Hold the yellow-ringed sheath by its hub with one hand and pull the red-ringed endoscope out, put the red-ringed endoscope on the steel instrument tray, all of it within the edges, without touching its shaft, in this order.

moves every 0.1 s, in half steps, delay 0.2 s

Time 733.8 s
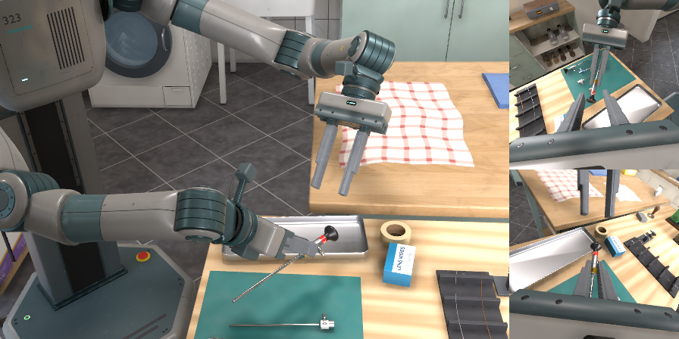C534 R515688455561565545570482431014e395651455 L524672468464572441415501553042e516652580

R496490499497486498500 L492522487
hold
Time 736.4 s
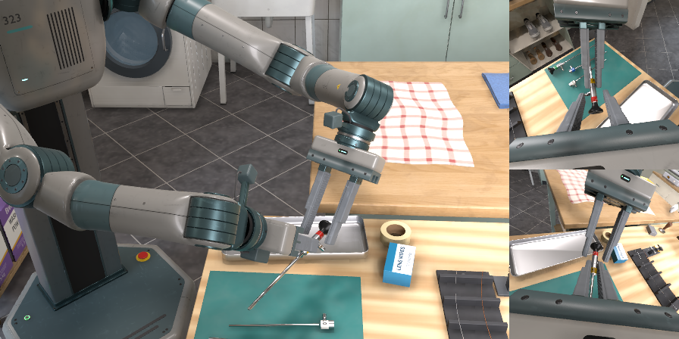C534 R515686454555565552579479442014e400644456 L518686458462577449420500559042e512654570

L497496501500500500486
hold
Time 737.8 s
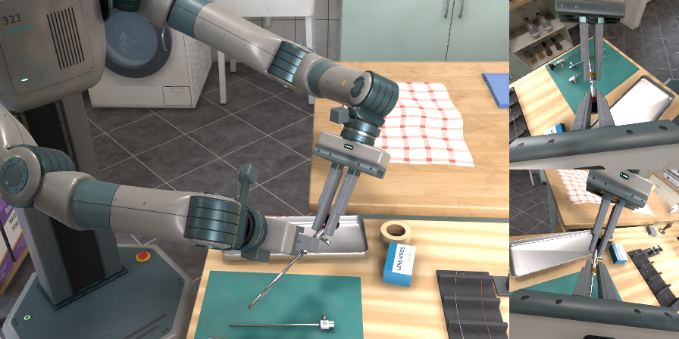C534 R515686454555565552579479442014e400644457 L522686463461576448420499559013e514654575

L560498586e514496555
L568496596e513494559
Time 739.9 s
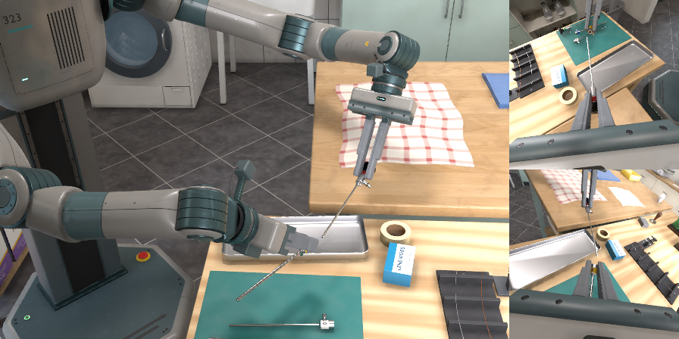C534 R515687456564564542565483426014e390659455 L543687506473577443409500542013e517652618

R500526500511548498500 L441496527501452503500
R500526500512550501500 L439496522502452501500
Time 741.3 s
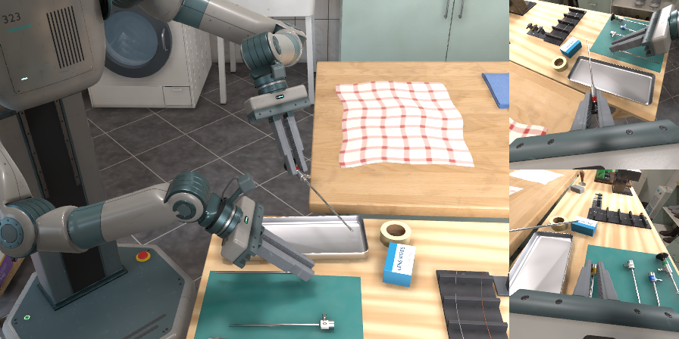C534 R515704455578562490488500401014e381684472 L512687510528579445412498453013e508664625

L449508465503450499500e481538364
L452508463503452499500e486520367
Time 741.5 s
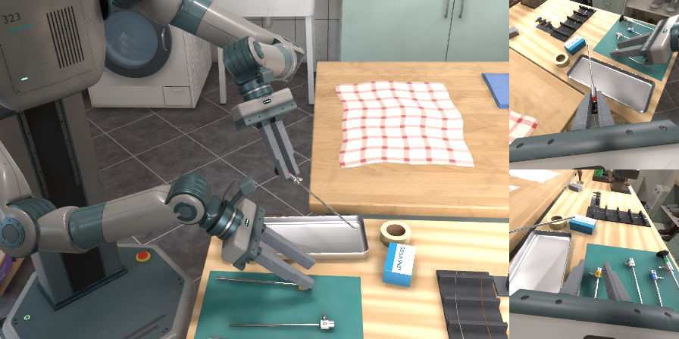C534 R515706455578562489487500401042e381685473 L507688507536579451421498439013e505673610

L457510464502456501500e486510377
L458510462502460501500e510472389
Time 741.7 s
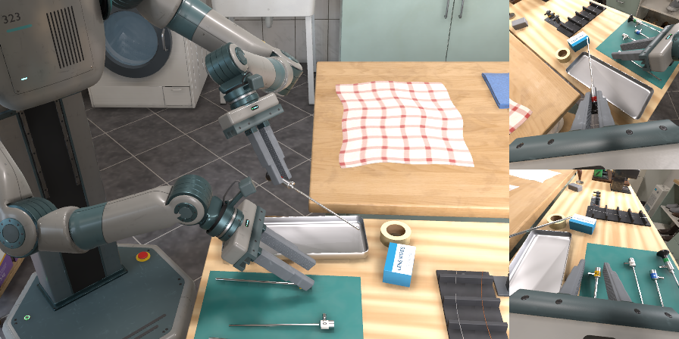C534 R515706455578562489487500401042e381685473 L504689505542579455428498430013e504674605

R497492501 L460510463502462501500e543418394
R497480498 L466512465500462500500e563370393
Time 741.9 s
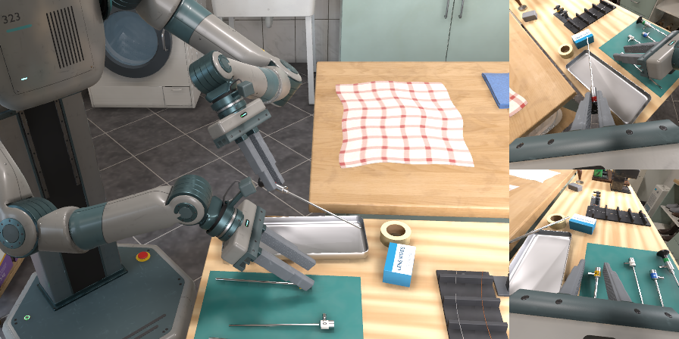C534 R515706455578562489487500401042e381685473 L500690501548580463440499420013e503675590

R496468495 L469516467502460501500e558358389
R498440482 L472520467502458501500e534366381
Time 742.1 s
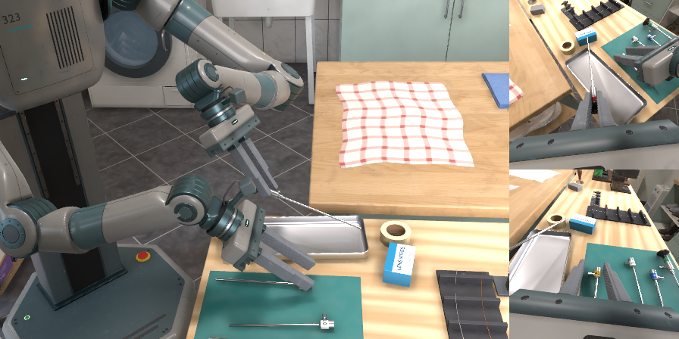C534 R515706455578562489487500401042e381685473 L497691499551579467447499415013e505672585

R499414466 L472524462503454502500e510386374
R500398442 L472528462502456501500e489418384
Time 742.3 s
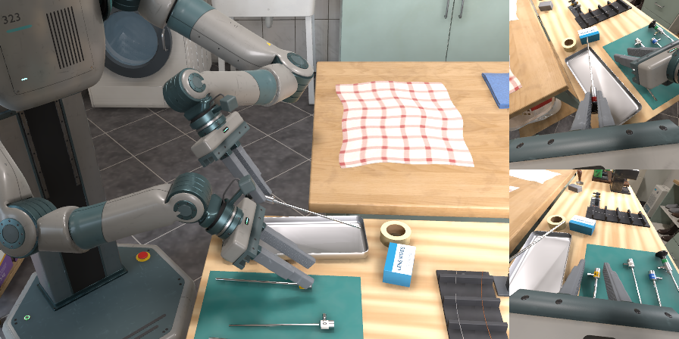C534 R515703454578562489486500401042e381684472 L494693495555579474459499409013e512655571

R502396422 L475534466502458501500e476448399
R503408406 L477536477502468501500e476472428
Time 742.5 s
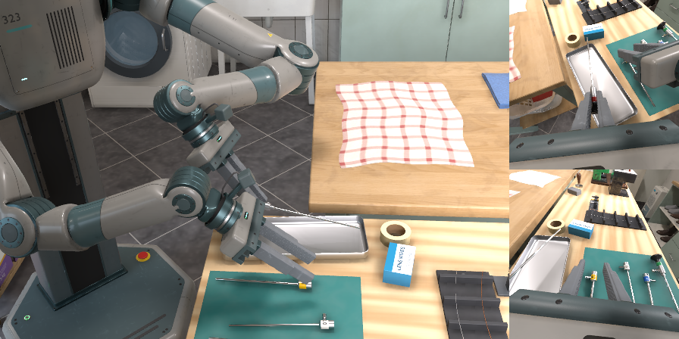C534 R516696451578561489486500401042e383680469 L492695492558579482471500404013e512647561

R503420399 L480532487500480500500e481488453
R503442410 L486522496500490500500e488498478
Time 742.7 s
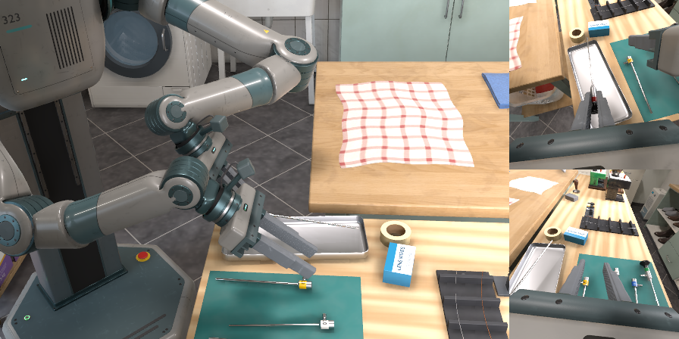C534 R516688445578562489487500401042e385674464 L490698489560580490482500402013e509644554

R503460432 Le496500492
R500476461
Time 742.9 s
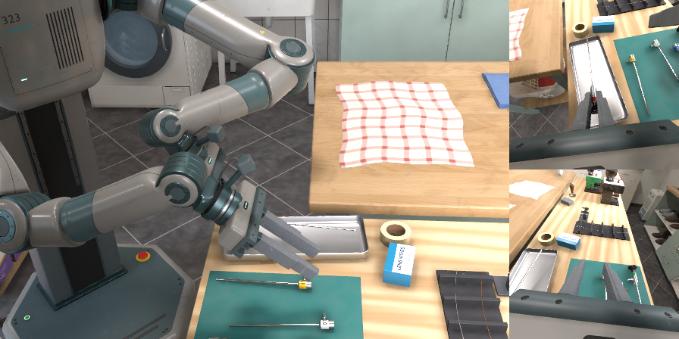C534 R516682436578562490487500401042e386669460 L489701488560580493488501401013e508644552

hold
hold
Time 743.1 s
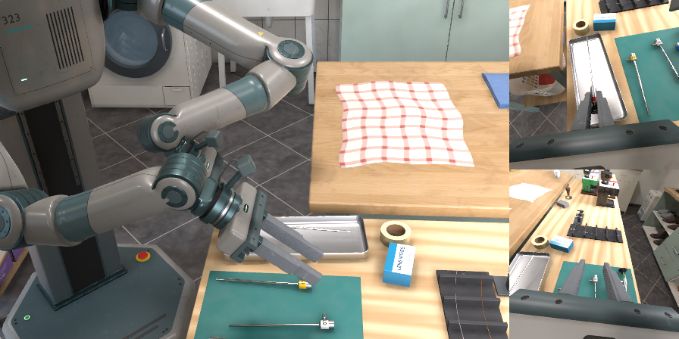C534 R517679431578562490487500401042e387666458 L488702488560580494489500401013e508644551

hold
R498498499
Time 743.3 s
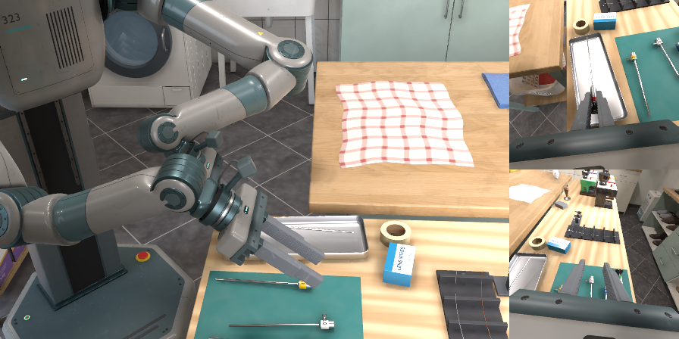C534 R517678429578562490487500401042e387666458 L488702488560580494489500401013e508644551

hold
hold
L497504501e501496498
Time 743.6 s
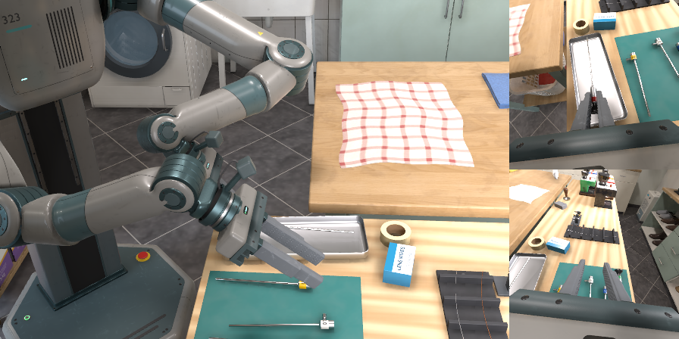C534 R517678429578562489487500401042e387666458 L488702488560580494489500401013e508644551

L497512501e502490497
L497522501e503484492
L497530501e504478491
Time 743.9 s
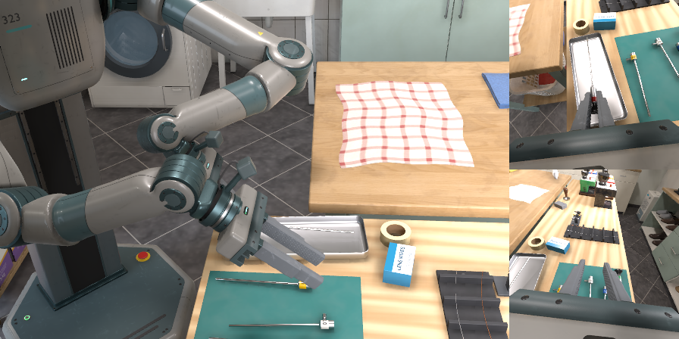C534 R517679429578562489487500401042e387665458 L488702488560580494489500401013e508644551

L499526502e502478489
L500518500499500502529e503478492
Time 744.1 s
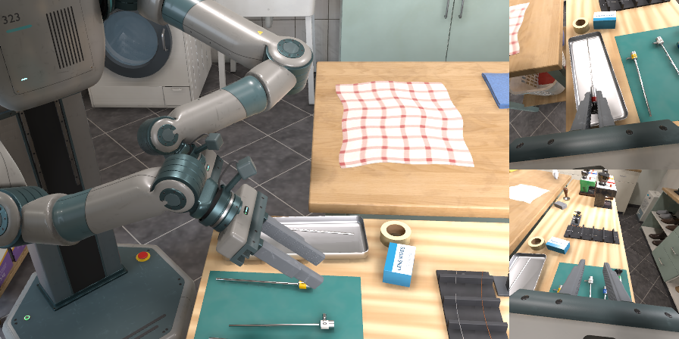C534 R517679429578562489487500401042e387666458 L488704488560580494489500401013e508642550

hold
hold
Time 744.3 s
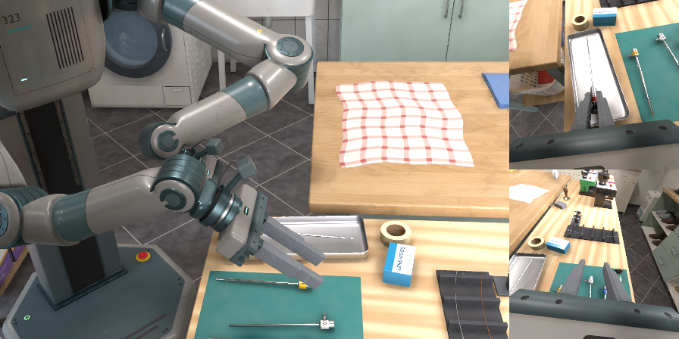C534 R517679429578562489487500401042e387666458 L488707488560580494489500401013e508640549

hold
L496496502
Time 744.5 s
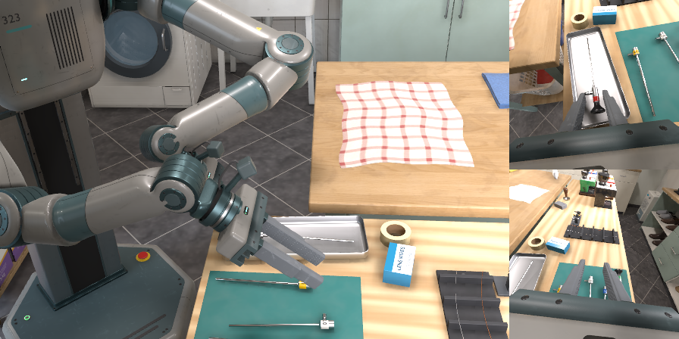C534 R517678429578562489487500401042e387666458 L488708488560580493489500401042e509639549

L492482502e501476488
L486464503e502452479
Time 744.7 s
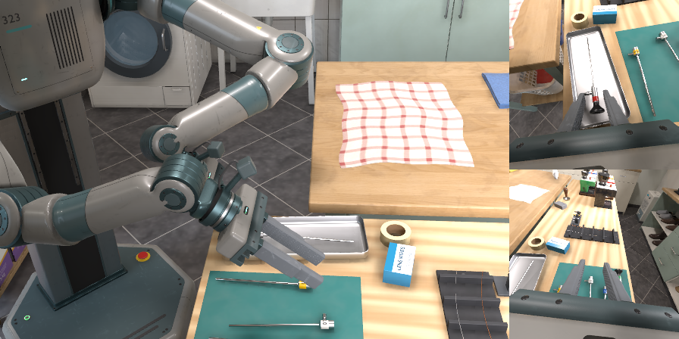C534 R517678429578562489487500401042e387666458 L488708488560580493489500401042e509639549

L474430502e501406462
L463402504e496372452
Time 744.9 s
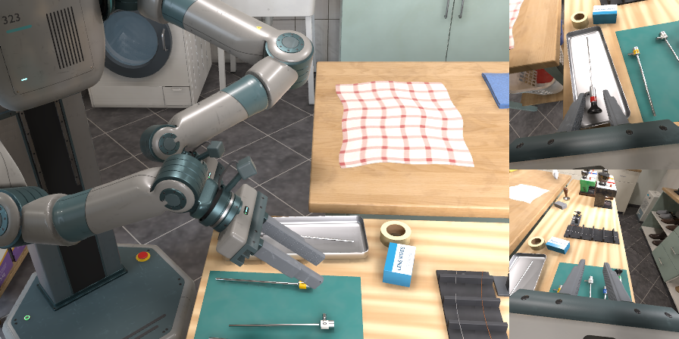C534 R517679429578562489487500401042e387666458 L488707488560580493489500401042e509636548

L451382505e487342443
Re503498502 L444382508e474334442
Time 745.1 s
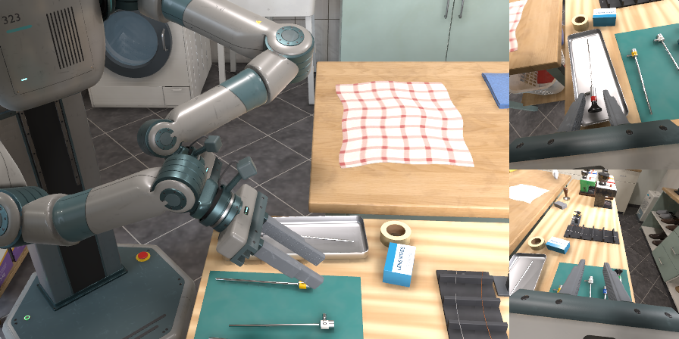C534 R517679429578562489487500401042e387666458 L486701488560580493489500401042e509627545

L448402509e465350448
L458428508e466384460
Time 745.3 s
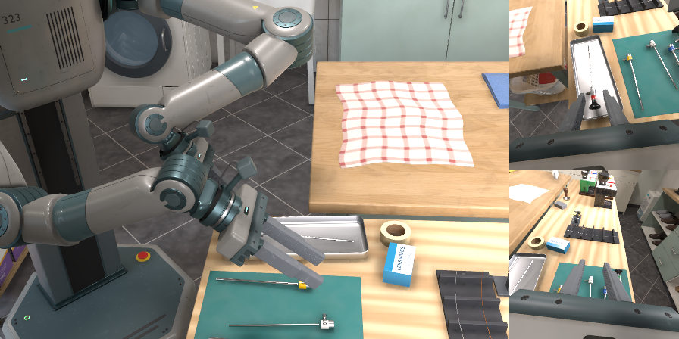C534 R517679429578562489487500401042e387666458 L482692488560580492488499401042e508614540

L474458507e475430476
hold
